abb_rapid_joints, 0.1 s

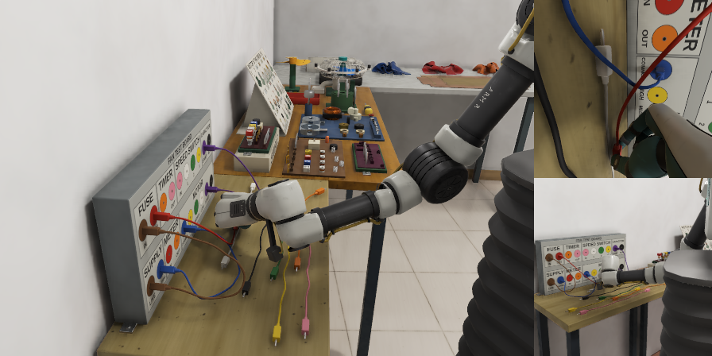R joints 17 16 62 -45 -58 21, 468 -523 12, -29 -71 -64, 93 -37 0, 1, tips 15 34 125, 16 56 126, 6 44 69, -10 40 61, -20 39 55. Torso joints 396. Base. Camera 752 303 532, -37 -83 -42, -91 41 0
MoveAbsJ [16.5,16.2,61.7,-44.9,-58.3,21.2], vmax, fine, tool0;
g_MoveTo 0.7;
Set_thumb [14.6,34.1,124.8];
Set_index [15.9,56.0,126.1];
Set_middle [6.1,43.8,69.2];
Set_ring [-9.6,39.7,61.1];
Set_little [-20.4,38.9,55.0];
Set_torso [396.0];
Set_base [0.0,0.0,0.0];

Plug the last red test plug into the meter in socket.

MoveAbsJ [12.6,17.3,72.1,-40.0,-59.0,12.3], vmax, fine, tool0;
g_MoveTo 0.3;
Set_thumb [15.9,47.0,120.8];
Set_index [18.1,42.8,121.3];
Set_middle [6.1,43.7,67.2];
Set_ring [-9.6,39.8,58.6];
Set_little [-20.1,38.8,53.9];
